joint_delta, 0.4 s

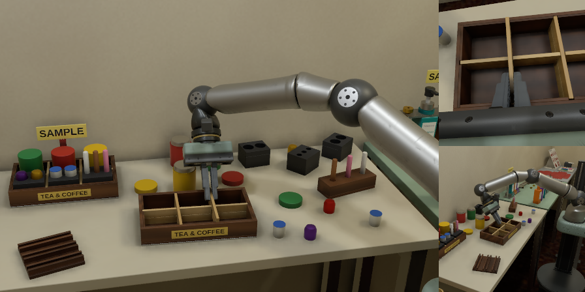R joints 66 64 37 51 -2 97 -126, 483 -407 868, 5 63 -77, 100 -8 0, 5. Torso joints 420. Camera 745 754 1573, -21 -87 -44, -97 23 2

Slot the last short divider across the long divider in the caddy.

R500506498503498492496495
